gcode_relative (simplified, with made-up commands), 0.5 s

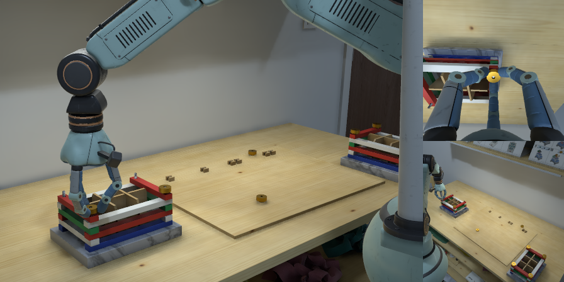R 438 430 112, 1 -1 -100, 48 87 0, 20, tips 0 -18 147, 15 9 146, -16 10 146. Base. Camera -402 884 514, 71 -64 -28, -66 -75 1

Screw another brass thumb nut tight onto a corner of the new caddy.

G91 G1 X-0.3 Y-0.4 Z-0.3 A0.2 B-0.3 C-63.8 S5.4
